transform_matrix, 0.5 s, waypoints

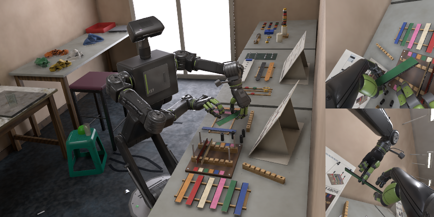R 467 94 241, 88 2 -48, 48 1 88, 19, tips 15 30 124, 24 64 125, 7 64 126, -10 40 66, -21 39 60. L 523 146 238, -35 0 -94, -94 1 35, 25, tips 15 -27 124, 24 -66 125, 7 -67 125, -10 -41 60, -22 -40 55. Base. Camera 1526 -943 1051, -74 50 -45, 60 79 -13
right matrix: -0.017 0.478 0.878 0.467 1.000 0.008 0.015 0.094 0.000 0.878 -0.478 0.241; gripper: 0.019; thumb: 0.015 0.030 0.124; index: 0.024 0.064 0.125; middle: 0.007 0.064 0.126; ring: -0.010 0.040 0.066; little: -0.021 0.039 0.060
left matrix: -0.011 -0.938 -0.345 0.523 -1.000 0.012 -0.001 0.146 0.005 0.345 -0.939 0.238; gripper: 0.025; thumb: 0.015 -0.027 0.124; index: 0.024 -0.066 0.125; middle: 0.007 -0.067 0.125; ring: -0.010 -0.041 0.060; little: -0.022 -0.040 0.055
base: 0.000 0.000 0.000

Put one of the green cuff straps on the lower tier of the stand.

right matrix: -0.009 0.339 0.941 0.479 1.000 -0.003 0.010 0.103 0.007 0.941 -0.339 0.244; little: -0.021 0.039 0.059
left matrix: -0.013 -0.939 -0.344 0.522 -1.000 0.014 0.000 0.146 0.005 0.344 -0.939 0.237; gripper: 0.010; thumb: 0.016 -0.032 0.124; index: 0.023 -0.063 0.125; middle: 0.006 -0.064 0.125; ring: -0.010 -0.040 0.061; little: -0.021 -0.040 0.055
